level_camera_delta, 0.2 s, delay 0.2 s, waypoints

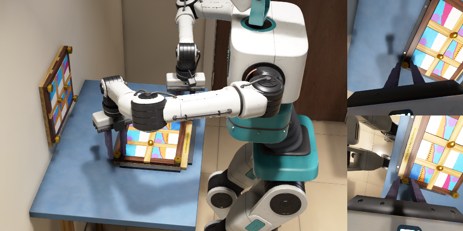R 55 1164 1539, 0 100 0, -100 0 -6, 33. L -167 1163 1332, 0 100 0, 89 0 45, 33. Base. Camera 1207, 1 60 80, 100 -1 0

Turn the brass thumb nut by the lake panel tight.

R500499500500391500500 L500500500500391500500 B500500500
